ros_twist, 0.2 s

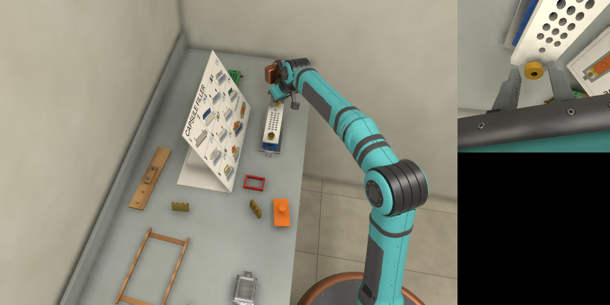R 288 -773 80, 16 -34 -93, 90 44 0, 38. Base. Camera 550 377 1185, -4 -64 -77, -100 6 1

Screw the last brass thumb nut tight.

twist: {linear: {x: 0.001, y: 0.001, z: -0.002}, angular: {x: 0.42, y: 0.21, z: 0.00}}
gripper: {position: 0.038}
cmd_vel: {linear: {x: 0.000, y: 0.000}, angular: {z: 0.00}}
